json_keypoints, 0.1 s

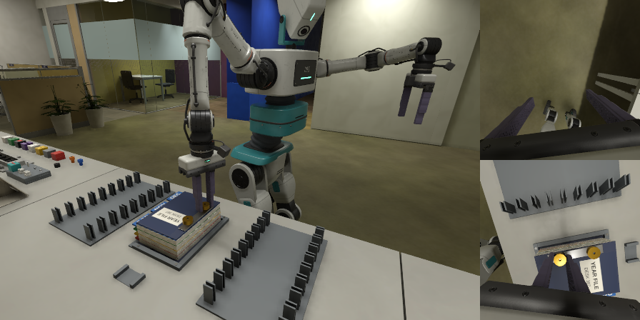R 105 -553 99, 0 0 -100, -19 -98 0, 29. L 520 201 301, 0 0 -100, 49 -87 0, 128. Base. Camera 582 -1011 512, -56 74 -38, 79 61 1
{"right": {"points": [104.7, -553.2, 218.7, 109.6, -529.4, 98.7, 100.5, -577.5, 98.8]}, "left": {"points": [520.3, 200.5, 421.5, 556.5, 136.1, 301.4, 484.3, 265.3, 301.6]}, "base": [0.0, 0.0, 0.000]}

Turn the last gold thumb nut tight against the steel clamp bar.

{"right": {"points": [105.0, -553.2, 218.0, 116.4, -536.6, 98.0, 94.1, -570.5, 98.1]}, "left": {"points": [520.4, 200.4, 421.6, 556.5, 135.9, 301.5, 484.4, 265.1, 301.6]}, "base": [-0.2, 0.0, 0.000]}
